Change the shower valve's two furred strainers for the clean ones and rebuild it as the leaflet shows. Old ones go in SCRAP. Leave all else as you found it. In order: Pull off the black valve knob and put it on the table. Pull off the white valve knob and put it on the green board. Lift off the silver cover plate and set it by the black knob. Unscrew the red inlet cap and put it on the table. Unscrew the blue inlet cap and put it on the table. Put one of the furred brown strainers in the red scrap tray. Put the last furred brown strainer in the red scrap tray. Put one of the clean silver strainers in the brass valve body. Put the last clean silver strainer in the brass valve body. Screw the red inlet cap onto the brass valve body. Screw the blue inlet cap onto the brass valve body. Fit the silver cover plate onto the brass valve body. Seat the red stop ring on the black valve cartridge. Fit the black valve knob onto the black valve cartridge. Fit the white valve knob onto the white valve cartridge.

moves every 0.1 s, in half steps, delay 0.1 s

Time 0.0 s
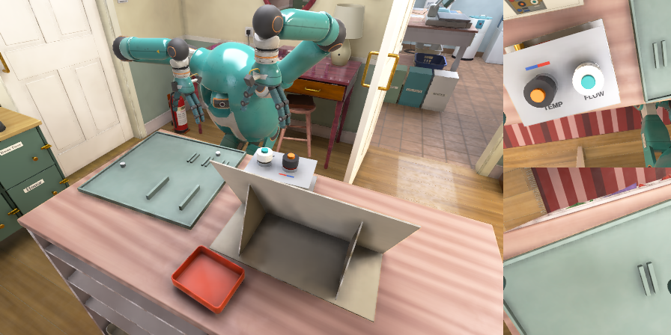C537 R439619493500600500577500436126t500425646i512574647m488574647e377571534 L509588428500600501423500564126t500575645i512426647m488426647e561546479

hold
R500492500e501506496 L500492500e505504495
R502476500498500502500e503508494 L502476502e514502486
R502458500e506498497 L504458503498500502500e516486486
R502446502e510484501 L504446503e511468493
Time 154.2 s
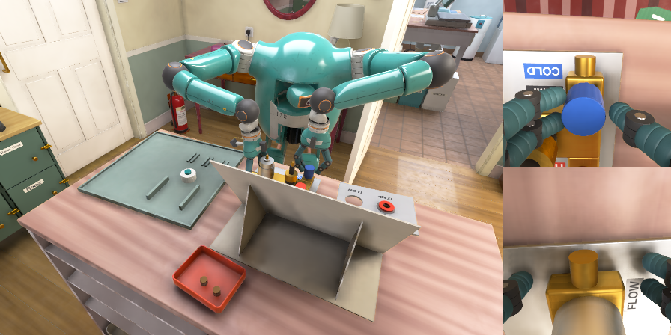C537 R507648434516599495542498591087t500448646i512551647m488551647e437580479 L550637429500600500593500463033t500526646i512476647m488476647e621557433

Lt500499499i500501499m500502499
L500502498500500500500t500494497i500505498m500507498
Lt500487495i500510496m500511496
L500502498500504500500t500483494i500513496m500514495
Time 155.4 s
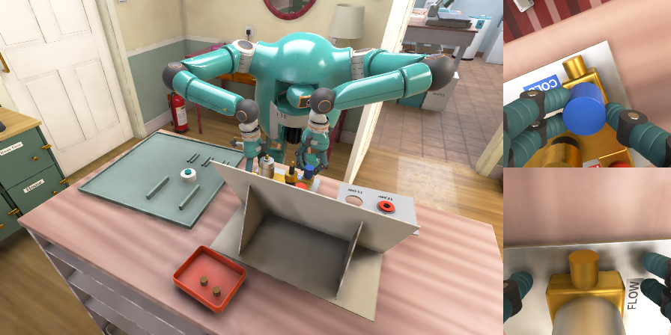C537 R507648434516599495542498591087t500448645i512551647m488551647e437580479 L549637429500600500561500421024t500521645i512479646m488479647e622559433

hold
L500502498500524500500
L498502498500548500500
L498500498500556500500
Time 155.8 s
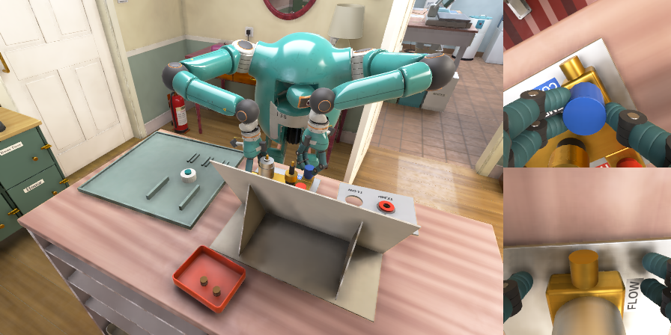C537 R507648434516599495542498591087t500448645i512551646m488551647e437580479 L549637429500600500552500414024t500521645i512479646m488480646e622559433

L500500498500552500500
L500502498500534500500
hold
hold
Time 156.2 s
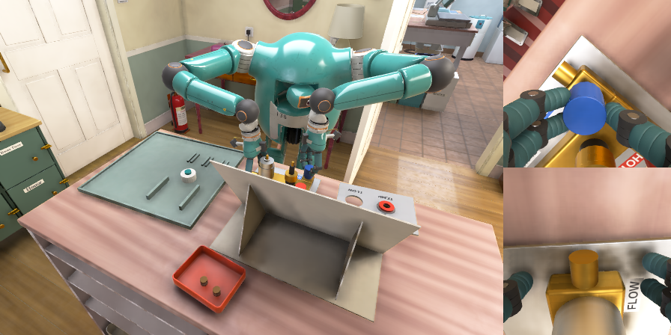C537 R507648434516599495542498591087t500448645i512551646m488551647e437580479 L549637429500600500519500402024t500521645i512479646m488480646e622560432

R496502501 Lt500488496i500510497m500509497
R492480503 L500498498t500496499i500503499m500503499
R490452503i500494501 L502482498t500501500i500499500m500499500
R496430499496500499500t500503500i500496500m500497500e493456509 L507464495498504500500
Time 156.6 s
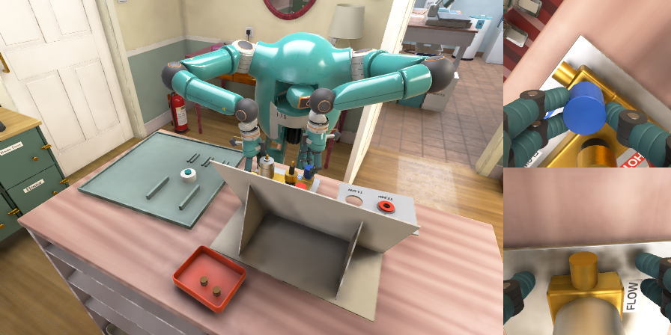C537 R506646435515599495542498591081t500450646i512544648m488551647e436579480 L549637429500600501519501402024t500521645i512479646m488480647e622560432

R518426488496498497500i500500499 L527448481497508504500t500502500i500499500m500499500
R542428473497496496500t500503500m500496500 L551446464499514506500t500504500i500498500m500499499
R564432460495494495500t500503500i500502499m500496500 L569448453499518508500t500511500i500490500m500490500
R575436453495492493500t500503500m500496500 L578446444497520510500t500519500i500481500m500481500
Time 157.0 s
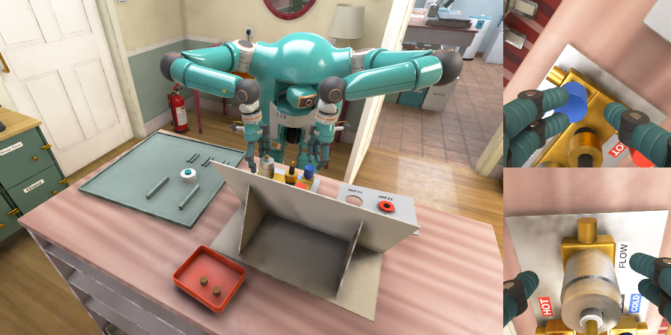C537 R511628431518598492540500592075t500453646i512542647m488548647e441570476 L557626423497600499511500401030t500524645i512477647m488477647e634555437

R581450450493490493500m500496500 L582452442497522510500t500518500i500482500m500481500e573488540
R586468447493490493500t500499500i500499500m500500499 L585462441499524510500t500513500e569492541
R590488441491492491500t500504500i500496500m500497500 L587476439499526510500
R592510442491490491500t500501500i500499500m500499500e576514462 L591490435499526510500
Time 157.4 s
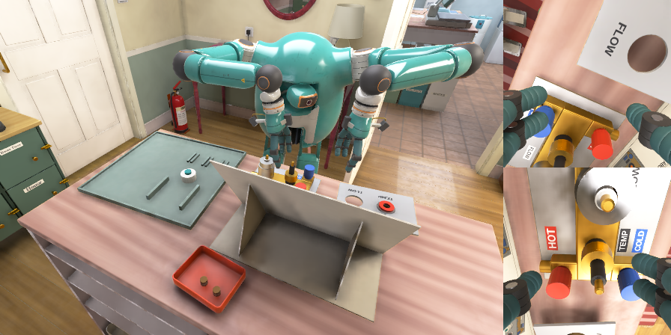C537 R527618421523597489534503594072t500455646i512543647m488545647e452567469 L572616412489599499497498400065t500542645i512459647m488459647e646553444

R586528443491490491500t500507500i500496500m500495500e575520468 L591496435498526512500
R580546448493492491500t500499500i500502500m500499500e572532473 L593506436498526512500
R571558455493494491500 L589520437499524510500
R562562462493494493500 L587530437501524510500
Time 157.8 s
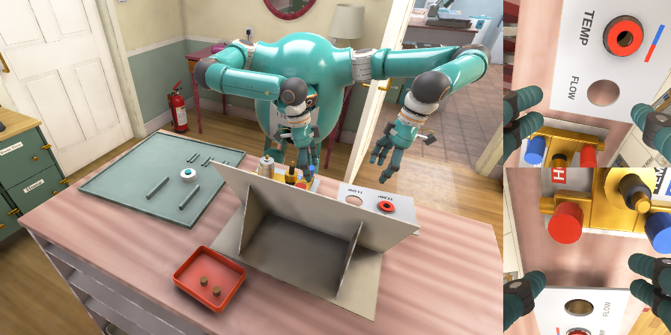C537 R546624408530594486528505596065t500459646i512540647m488542647e469572461 L592615398480598501478497403070t500544645i512457647m488457647e656557450

R542550471495494495500 L585542439501524510500
R527532481 L582550442499524510500
R513516492 L573554449499522508500
L562550456501518506500
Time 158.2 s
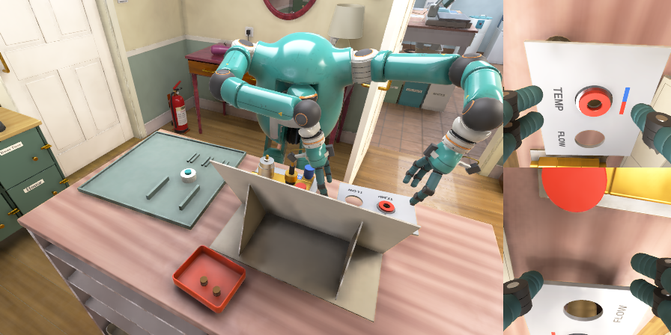C537 R556634401534593484524508597069t500456646i512542647m488543647e479579459 L610623384473596506461495408070t500544645i512457647m488457647e657563449

L545540466499514504500
L529526478499508504500
L515512490500504502500
hold
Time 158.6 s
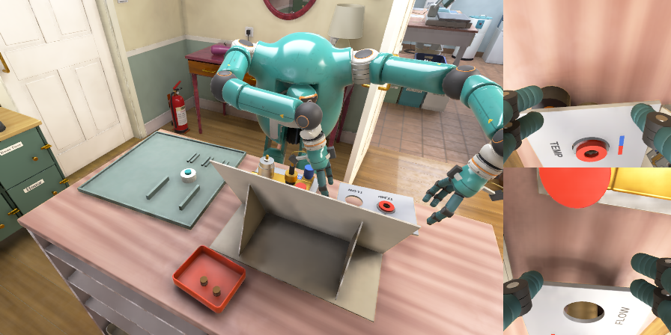C537 R557634401534593484524508597070t500456646i512542647m488543647e480580459 L621632377469595510452493412070t500544645i512457647m488457647e653570444

hold
hold
hold
hold
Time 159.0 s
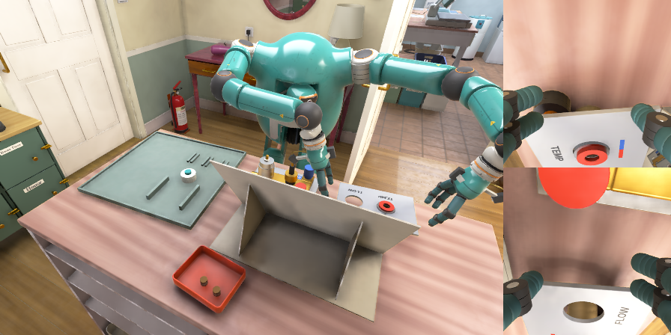C537 R557634401534593484524508597070t500456646i512542647m488543647e480580459 L621632376469595510452493413070t500544645i512457647m488457647e652570444

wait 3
R508518497 L496514501
R517532494 L491528505
R519534492 L489538505
R519524490 L489536505498498498500
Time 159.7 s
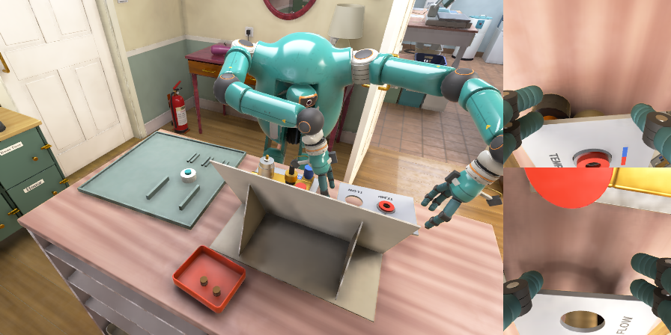C537 R559639400534593484524508597070t500456646i512542647m488543647e482582459 L620636377469595510452493413070t500544645i512457647m488457647e653572444

R519514492 L487528506
R519506494 L487514506500500500500
R512500498 L485506504
L483502506
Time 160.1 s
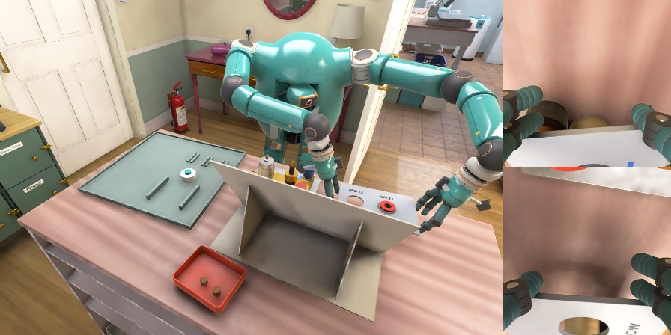C537 R563642399534593484525508597069t500456646i512542647m488543647e488584458 L617641378470595509452493412069t500544645i512457647m488457647e653573445

R504494501 L485496506
R506488499 L490488503
R506482499 L490484503
R506480499 L490482503
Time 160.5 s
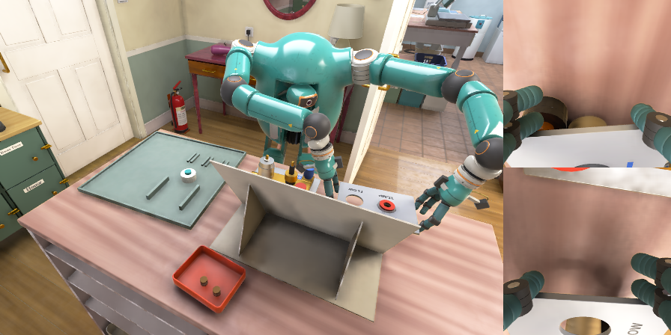C537 R562640399533593484525508596069t500457646i512542647m488543647e487584458 L617640378470595509453493412070t500544645i512457647m488457647e654573445

R508478501 L492480503
R508476499 L492480503
R506482499 L492486503
Rt500498499m500499500
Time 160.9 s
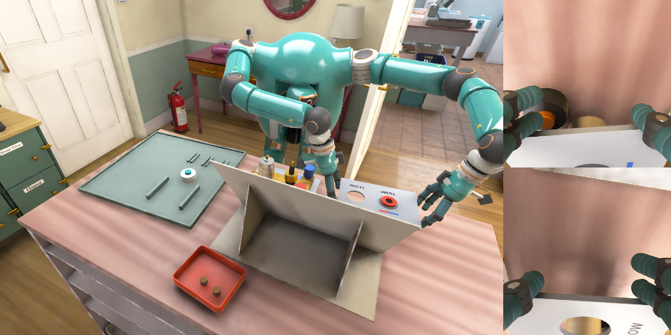C537 R562636399533593484525508596069t500457646i512542647m488544647e487582458 L617636378470595508453493412070t500544645i512457647m488457647e654571445

hold
hold
R495484507e488484500 L479486509t500501501e498486500
R480470515500500500500 L466472516
R462452525t500497501m500498500 L448454525
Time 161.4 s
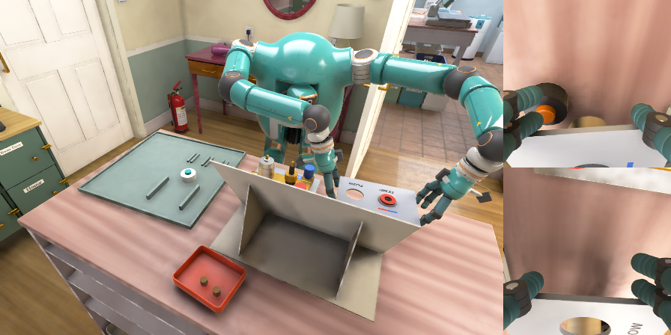C537 R561634400533593484525508596069t500457645i512542647m488543647e486580458 L615634379470595509453493412070t500544646i512457647m488457647e654570445

R451442534502500498500 L435444532502506500500t500501500
R443432537 L427436537
R438436540500500500500 L422438540502506502500
R434440544500502500500e424464524 L418444542
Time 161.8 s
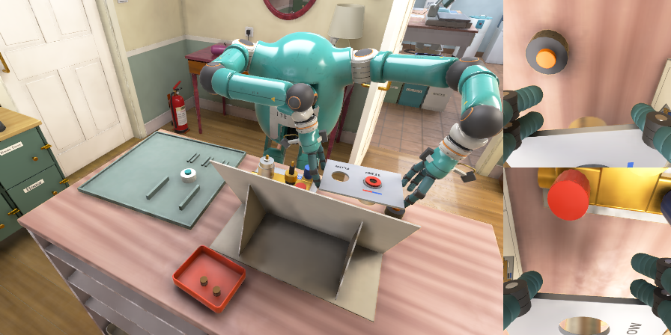C537 R548622407533593484526507596070t500456646i512542647m488543647e472574460 L603622386471595509452494412070t500544646i512457647m488457647e655564447

R432446543502502500500e425466530 L414448543504506503500
R427452545e427472537 L411454545
R425454547502500500500 L409456546502506502500
R423462550502502500500t500499500m500500499 L407466548502508502500
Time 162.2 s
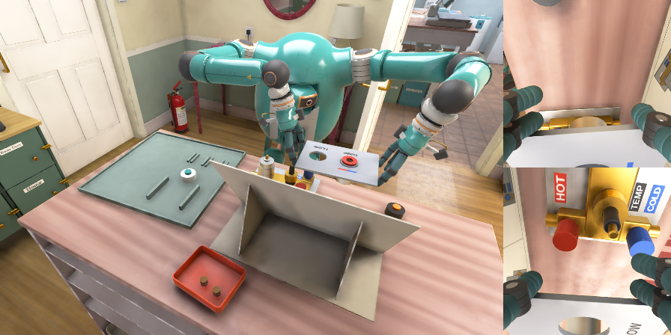C537 R532612417532593484528507596070t500455646i512542647m488542647e455567467 L586612394470595511451494413070t500544646i512457647m488457647e652560446

R423470550 L405474548
R421482550502502498500 L403484550502506502500e460484479
R421492550e431490564 L405492550504506503500t500501499
R425504549502500500500m500500501e439496563 L409504548504506503500
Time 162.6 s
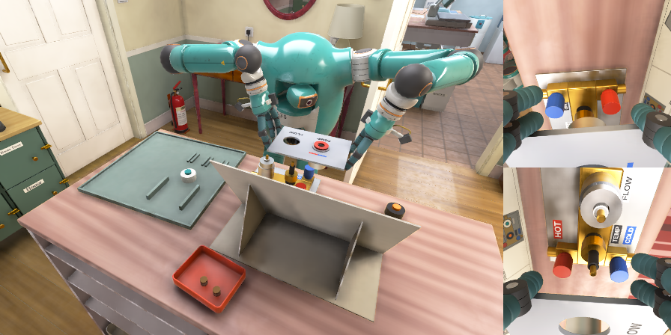C537 R512607430532594484531505595070t500456645i512542647m488543646e434565483 L565608406470595513448496414070t500544646i512457647m488457647e644556441

R436510542e450500558 L420512542502506502500
R458524531502500500500m500500501 L441526531t500501500m500501500
R478528517 L463528519500504502500
R493538507 L480538512
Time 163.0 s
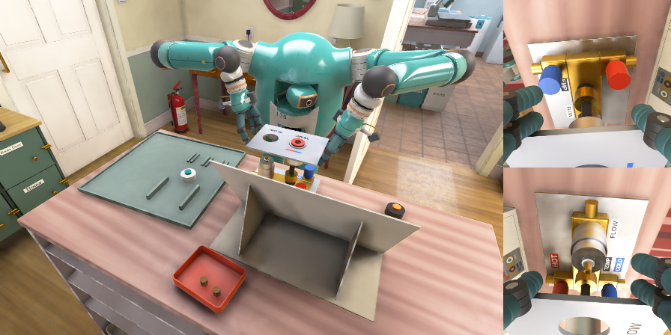C537 R501611436531594485532505594070t500456645i512542647m488543647e427565492 L554612411470594514447496415070t500544645i512457647m488457647e638557439

R502544502 L487544506
R504540501 L491542505
R506532499 L493534505t500501501
R506518499 L493518505
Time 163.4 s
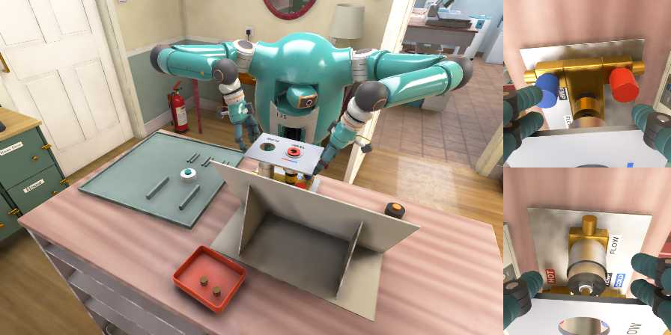C537 R500620437531594485532505595070t500456645i512542647m488543647e425570494 L553622412470594514447496415070t500544645i512457647m488457647e637561437

Rt500499500
R506500499
hold
hold
R508500497498498498500 L496498503m500500501
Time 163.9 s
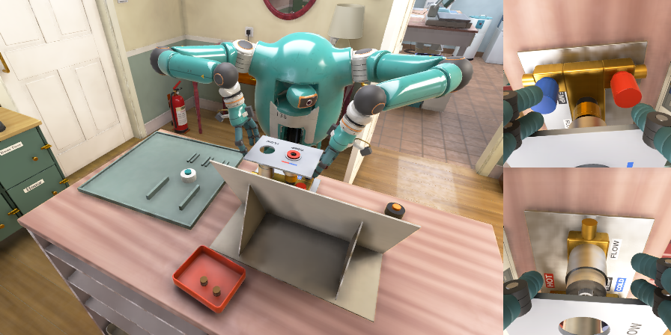C537 R500621437531594485532505595070t500456645i512542647m488543647e425571494 L553622412470594514447496415070t500544646i512457647m488457647e638562437

R510504497 L497498504498502500500
R510510499498498498500 L496508503t500500501
R508518499 L493518505t500499500
R506524499 L493524505t500500499
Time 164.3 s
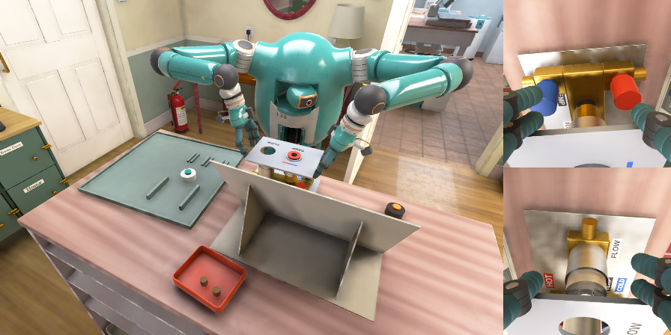C537 R500623437531594484532505595070t500456645i512542647m488543647e425571494 L553623412470595513447495415070t500544646i512457647m488457647e638562437

R506524499 L493524505t500501499m500501499
R506522499 L493522505
R506520499 L492520503
R506512499 L492512503
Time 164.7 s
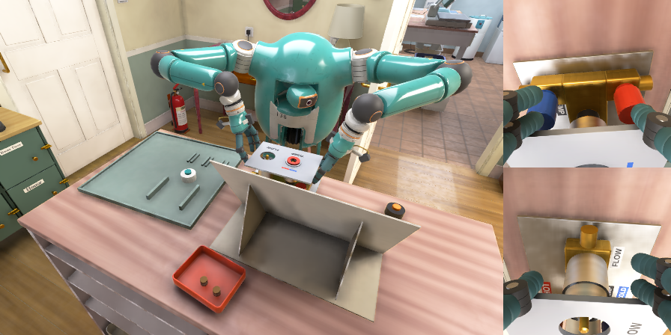C537 R500628437532594485532505595070t500456645i512542647m488543647e424574494 L553629412470595513447495415070t500544645i512457647m488457647e638564437

hold
hold
Rm500500499 Lt500500501
hold
R506498499 L493500505502502500500
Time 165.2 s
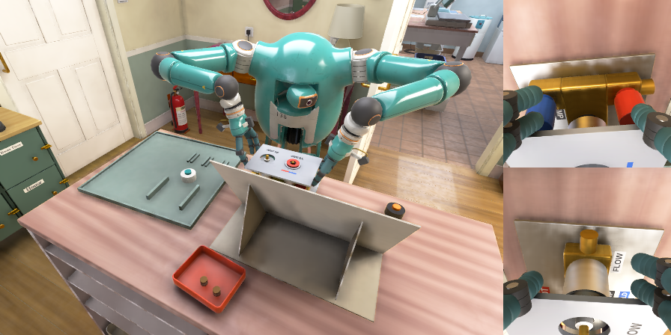C537 R500630437532594484532505594070t500456645i512542647m488543646e424575494 L553630412470595513447495415070t500544645i512457647m488457646e638565437

R506498499500496500500 L491502507
R506504499 L491508507t500501500
R506508499m500500501 L493512505
R506512501 L493512505
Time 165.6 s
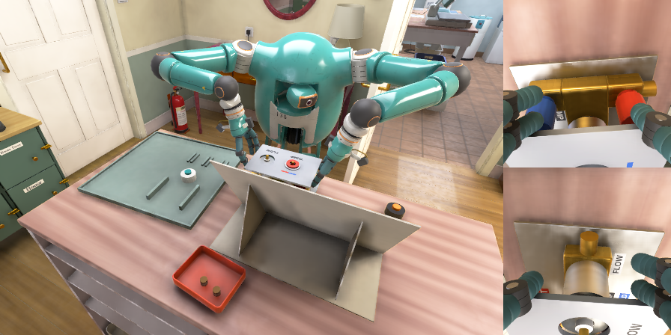C537 R500631437531594485532505595070t500456645i512542647m488543646e424575493 L553632412471595513448496415070t500544646i512457647m488457646e637565436

R506510501 L491510505
R508506499 L493506505
hold
Rt500498501
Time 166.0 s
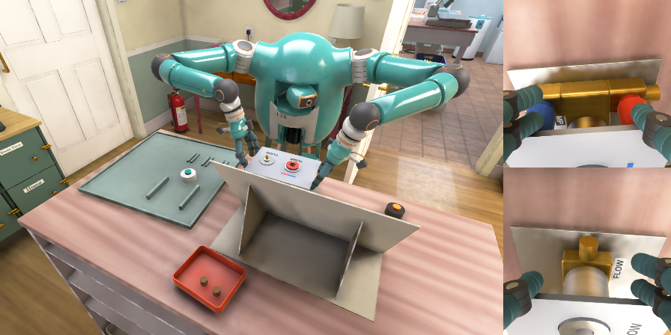C537 R500633437531594485532505595070t500456645i512542647m488543647e424577493 L553634413470595514447496415070t500544646i512457647m488457646e637566436

hold
R506498501 L494500503
R496498503 L504500499m500500501
R487496508t500499500 L515498494
R485488508e490484515 L517484492t500500499
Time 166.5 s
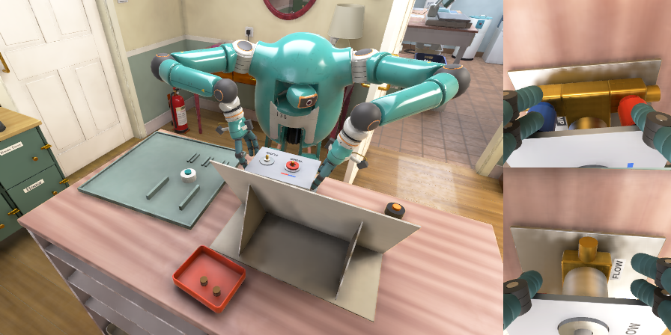C537 R499633437532594485531505595071t500455646i512542647m488543647e424577494 L554634412470594514447496415070t500544646i512457647m488457647e638567436

R487474506t500502499i500498500m500498500 L511466495
R496458501t500507499i500494500m500494500 L496454501500498498500m500500499
R509446495503502504500t500501500i500501500m500500499 L479448509499496494500
R539454483510510515500t500499500i500502500m500502500 L446460527496490485500e447460487
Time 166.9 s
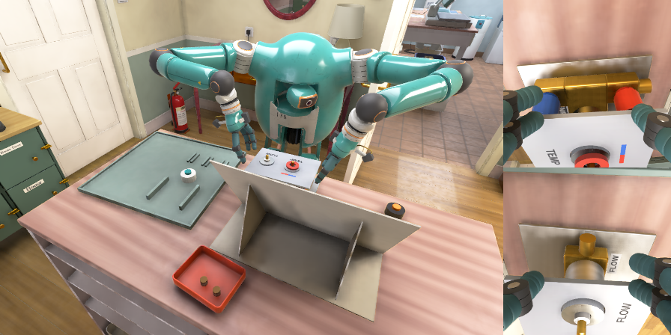C537 R497626438531594485531505595065t500458645i512540647m488540647e422573497 L555626412471595514448496415070t500544645i512457647m488457647e639564437

R566468470515516526500 L416476541493486477500t500500501
R567488468515516526500 L412488541491484475500
R552508477513512520500 L427500535495486479500
R528526488507508511500 L457522521498492488500
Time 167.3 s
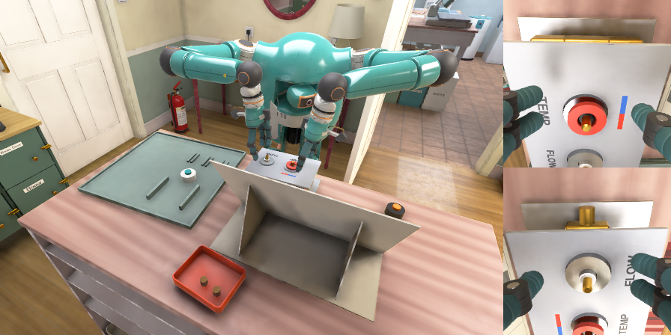C537 R510621433514599493540501592069t500456646i512542647m488543647e437567480 L539621420486599506456499410070t500544646i512457647m488457646e622556433

R509542495 L487544506
R502540500500500500500 L500546500
R500530500 L500534500
R500524500 L500528502
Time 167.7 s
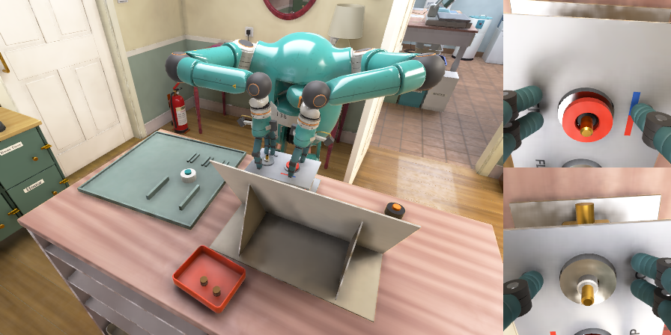C537 R512628432511599495542500591070t500456646i512542647m488543647e442570475 L535628421489599505458500409070t500544646i512457646m488457646e614558432

R500524500 L502532500
R498524500 L500526500
R498524500e498504500
Ri500501502 Li500499502
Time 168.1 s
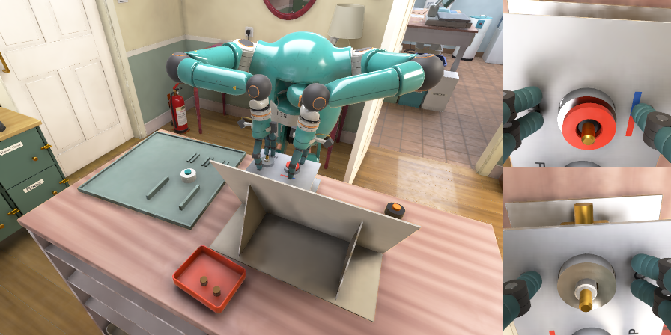C537 R512629432511599495542500591071t500455645i512542645m488543647e442571475 L535630422489599505458500409070t500545646i512458645m488457646e614559431

Rt500502500 Lt500499500i500499503
R498520498i500502503 L500520498
R498504498 L500502498
R496484499i500502503 L500482500i500499503
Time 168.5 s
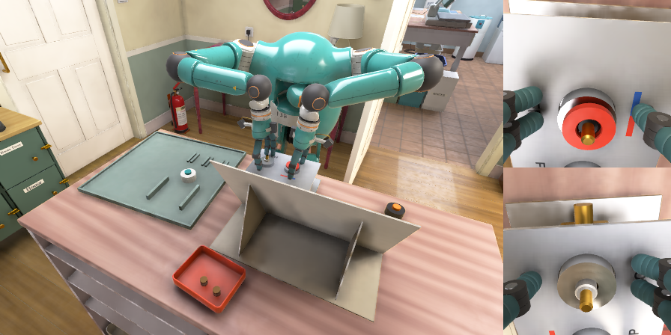C537 R512629432511599496542499591070t500455645i512542645m488543647e443571475 L535630422490599506458501409070t500545645i512458646m488457646e614560431

R494462499498504500500 L500458500498508502500
R490444501496514499500t500504500i500497500m500496500 L500442502496520501500t500496500i500504500m500504500e503464510
R475452503498538502500t500509499i500494499m500494499 L501452508496540499500t500488500i500510499m500512500
R460468501502560502500t500503500i500499499m500497500 L499468508496560497500t500488500i500510499m500512500
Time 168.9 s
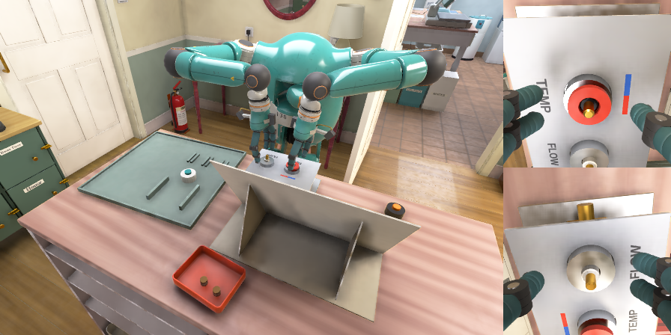C537 R510621432510599494550500587067t500458645i512543648m488542647e442567476 L535621422491599505448500414067t500542646i512458648m488459646e614555432

R448476499502574500500t500505500i500497499m500496500 L499480508497570496500t500488500i500512499m500512500
R442476498502582502500t500498501i500499500m500500501e474474529 L499484508497574496500t500488500i500513500m500512500
R439480500504584503500e476472529 L501490510494576497500t500488500i500512500m500512500
R441486502504584501500t500497500m500501500 L501494510494574497500t500487500i500512500m500512500
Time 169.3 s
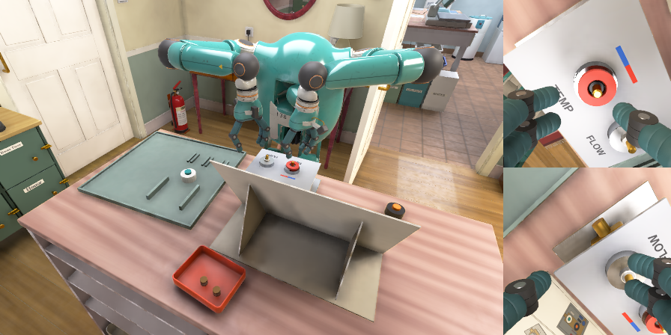C537 R498615432505599491589500546060t500462646i512540647m488538647e436562482 L535617424496600506412500452037t500527646i512472647m488473646e612554432

R441492500504586501500 L501498510494574497500t500492500i500509500
R439500500504586501500 L499504510494574499500t500491497i500508498m500506498
R439508500504584501500 L501510510494572499500t500497500i500503500m500502500
R439512500502584500500e483494524 L501510510494568499500t500493498i500505498m500505499e500504500
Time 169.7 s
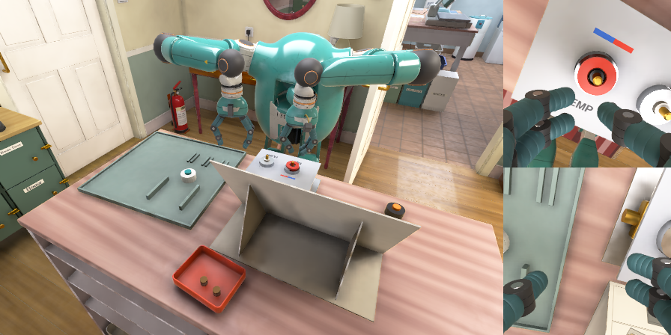C537 R485614432500600493599499483062t500460645i512539647m488539647e432559487 L536616426500600502400499507015t500515645i512483646m488483646e610555432

R441514500502584500500e483494524 L501510508496554499500t500484493i500513495m500512496e500502500
R441514500502586498500e483500522 L501508504498536500500t500499500i500501500m500500501e502502500
R441524500504586499500e483506520 L502508502500518500500t500493497i500507498m500506498
R440526498502584498500 Lt500510505i500495503m500496503
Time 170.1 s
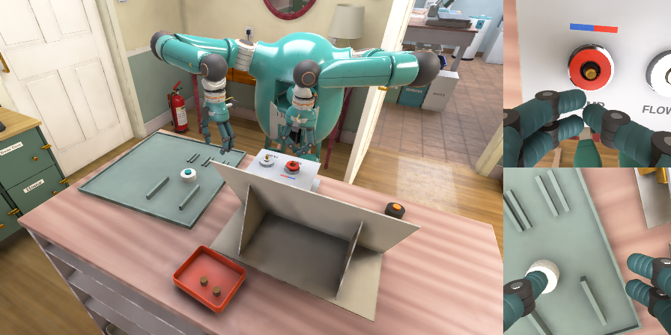C537 R472617432497600496569499427062t500460645i512539647m488539647e428558493 L536618428500600500409500541000t500507642i512490644m488489645e610556432

R439534500500584498500 Lt500507503i500497502
R441538500500584498500
R441544500500584498500
R441548500501582496500e485512520
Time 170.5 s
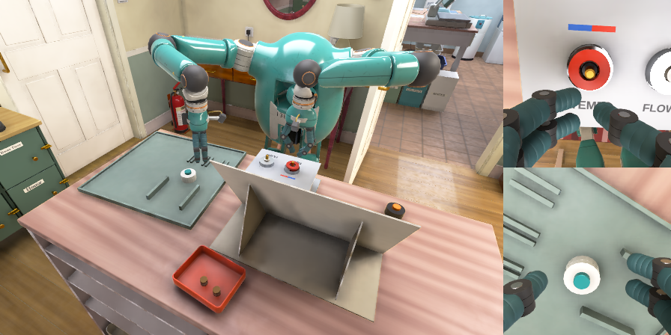C537 R459624432498600499511500401062t500460645i512539647m488539647e424561497 L536618428500600500409500542010t500514645i512487646m488487647e611556432

R447544501500574498500
R458538500500560498500
R474534501500536500500
R490526501500514500500
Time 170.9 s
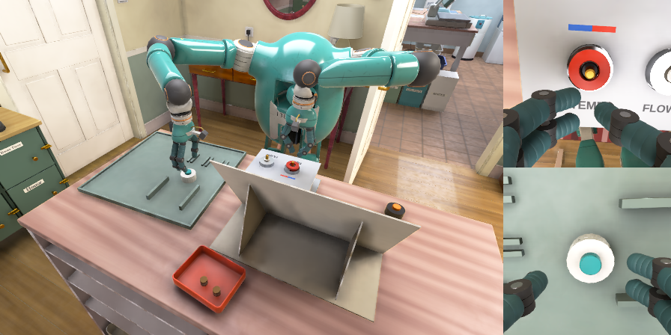C537 R448633433500600501461501408062t500460645i512539647m488539647e421564501 L536618428500600500409500542011t500514645i512487646m488487647e611556432

R500514500498504500500
hold
hold
hold
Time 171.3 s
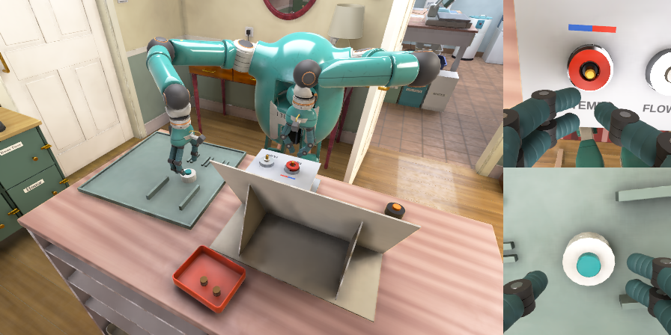C537 R447636433500600500458500409062t500460645i512539647m488539647e421565501 L536618427500600500409500542011t500514645i512487646m488487647e611556432

R500502500 L490508485
L483516474
L485526476
L490532485
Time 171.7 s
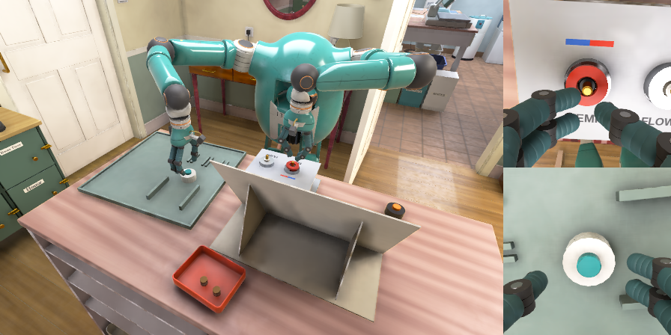C537 R447636433500600500458500409062t500460645i512539647m488539647e421565501 L534620424500600500409500542011t500514645i512487646m488487647e609558431

L495534493
L498528498
L500526500
L502528500m500499500
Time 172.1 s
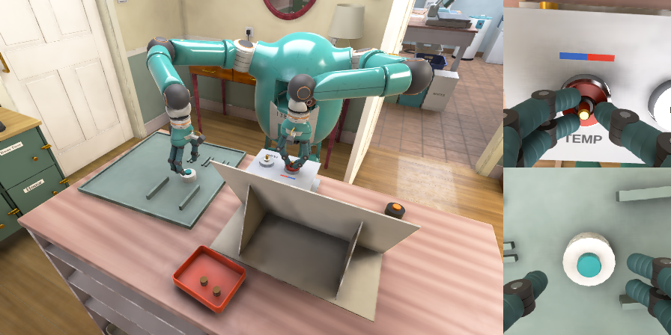C537 R448636433500600500458500409062t500460645i512539647m488539647e421565501 L532626422500600500409500542010t500514645i512487646m488487646e607561431

L502530500
Lt500501501
Lt500499500i500501500m500501500
Lt500496499i500503499m500503499
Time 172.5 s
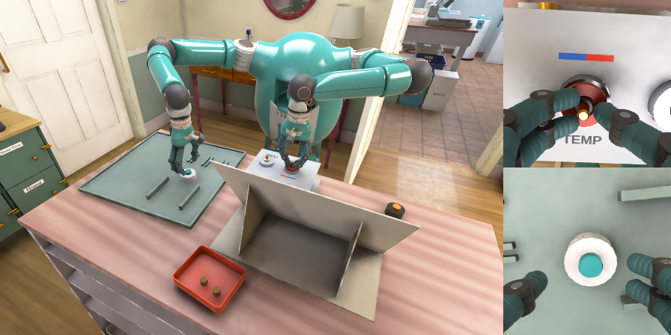C537 R448636433500600500458500409062t500460645i512539647m488539647e421565501 L532626423499600499409500542011t500514645i512486646m488486646e607561431

L502526500m500503500
L502510500
L504490499500502498500t500498500i500501500
L519470494500510500500t500506501i500494501m500495501
R500496500 L540454489500522502500t500519502i500481502m500482502
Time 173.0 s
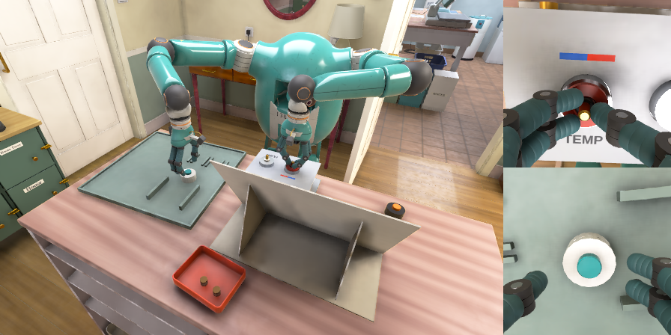C537 R447636433500600500458500409062t500460645i512539647m488539647e421566501 L533626422500600500409500543006t500511644i512489645m488488645e607561430

L569458479500538500500t500526501i500474502m500474501
L591466470500552500500t500523501i500477501m500478501
L599478465500558500500i500486500m500486500
L603488465500562498500e586498523
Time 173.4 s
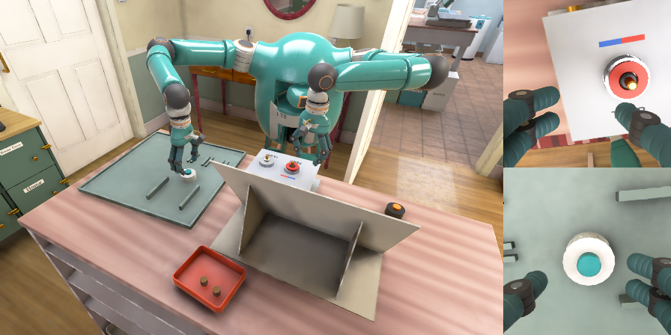C537 R448636433500600500458500409062t500460645i512539647m488539647e421565501 L546617418500600500424500565051t500535646i512467647m488467647e620558432

L605500466500562498500e581502527
L605512466500562500500e579508531
L604520463500562500500
L603528465500560498500
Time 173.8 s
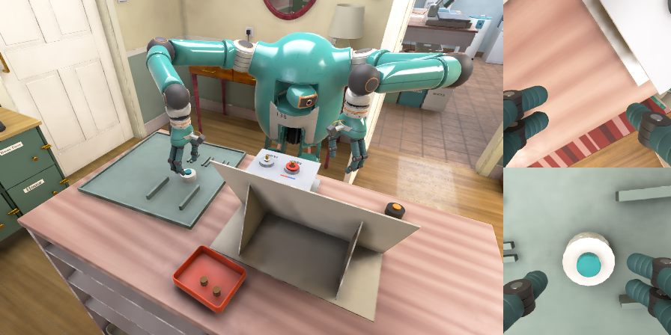C537 R447636433500600500458500409062t500460645i512539647m488539647e421565501 L569616410499600500461500592062t500540646i512461647m488461647e639559438

L599538467500558498500
L595544466498558500500
L593552468498556500500
L589558469500552498500
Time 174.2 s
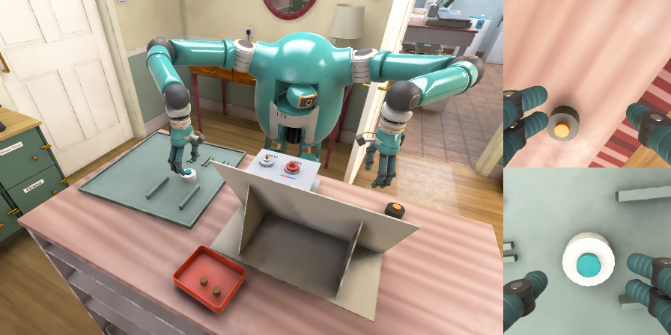C537 R447636433500600500458500409062t500460645i512539647m488539647e421565501 L591624402500600500505500600062t500540646i512461647m488461647e652563445

L576554474500546498500
L559546478500538500500
L536538487500522500500
L517530496500510500500
